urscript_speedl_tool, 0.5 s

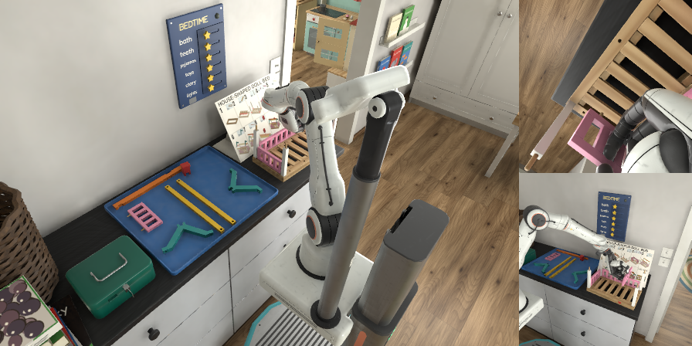R 249 891 1404, 70 13 70, -11 99 -7, 0, tips 24 53 154, 26 81 156, 9 64 89, -15 61 79, -31 59 72. Base. Camera 1086, 1 67 75, 100 -2 0

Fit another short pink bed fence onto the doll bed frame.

speedl(in_tool([0.018, 0.109, 0.136, 0.16, 0.00, -0.11]), a=5)
rq_move(254)
set_thumb([0.000, 0.000, 0.000])
set_index([0.000, 0.000, 0.000])
set_middle([0.000, 0.000, 0.000])
set_ring([0.000, 0.000, 0.000])
set_little([0.000, 0.000, 0.000])
set_base([0.000, 0.000, 0.000])
